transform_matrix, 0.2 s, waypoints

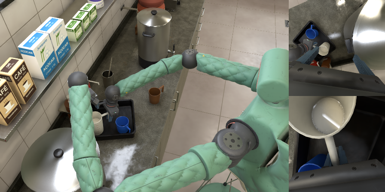R 770 381 961, 4 21 -98, 98 -17 0, 14. L 664 558 1264, 0 0 -100, 0 100 0, 110. Camera -119 886 2257, 50 -45 -74, -67 -74 0
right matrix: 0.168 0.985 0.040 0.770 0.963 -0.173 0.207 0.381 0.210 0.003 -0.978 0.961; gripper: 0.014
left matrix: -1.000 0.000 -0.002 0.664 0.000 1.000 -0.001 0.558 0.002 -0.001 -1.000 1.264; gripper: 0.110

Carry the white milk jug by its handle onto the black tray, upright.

right matrix: 0.168 0.985 0.041 0.770 0.962 -0.173 0.212 0.380 0.216 0.004 -0.976 0.961; gripper: 0.000
left matrix: -1.000 0.000 -0.002 0.665 0.000 1.000 0.000 0.557 0.002 0.000 -1.000 1.264
